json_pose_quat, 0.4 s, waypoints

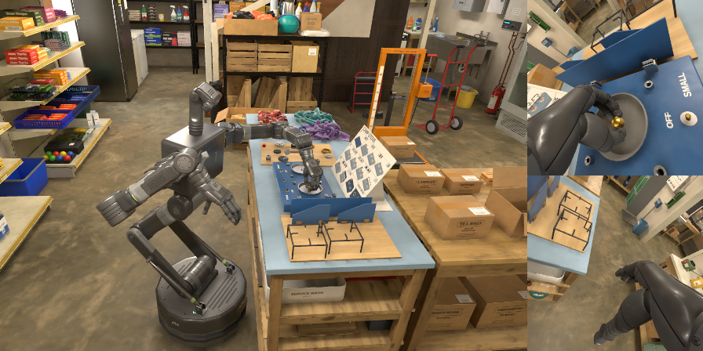R 391 -402 242, 0 0 -100, 99 17 0, 96, tips 15 -12 123, 21 106 124, 4 106 125, -13 107 122, -28 104 102. L 521 194 68, -1 1 -100, -82 57 1, 18, tips 16 -31 124, 24 -64 125, 5 -64 125, -10 -42 59, -22 -40 54. Base. Camera 919 -1264 962, -35 80 -49, 91 42 3
{"right": {"position": [0.391, -0.402, 0.242], "rotation": [0.001, -0.645, -0.764, -0.001], "gripper": 0.096, "thumb": [0.015, -0.012, 0.123], "index": [0.021, 0.106, 0.124], "middle": [0.004, 0.106, 0.125], "ring": [-0.013, 0.107, 0.122], "little": [-0.028, 0.104, 0.102]}, "left": {"position": [0.521, 0.194, 0.068], "rotation": [0.001, 0.464, -0.886, -0.005], "gripper": 0.018, "thumb": [0.016, -0.031, 0.124], "index": [0.024, -0.064, 0.125], "middle": [0.005, -0.064, 0.125], "ring": [-0.010, -0.042, 0.059], "little": [-0.022, -0.040, 0.054]}, "base": [0.000, 0.000, 0.000]}

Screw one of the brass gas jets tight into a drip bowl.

{"right": {"position": [0.392, -0.402, 0.242], "rotation": [0.000, -0.645, -0.764, -0.002]}, "left": {"position": [0.522, 0.192, 0.068], "rotation": [0.000, 0.740, -0.673, 0.000], "gripper": 0.020, "thumb": [0.015, -0.031, 0.124], "index": [0.024, -0.062, 0.126], "middle": [0.005, -0.064, 0.124], "ring": [-0.010, -0.040, 0.066], "little": [-0.021, -0.039, 0.058]}}
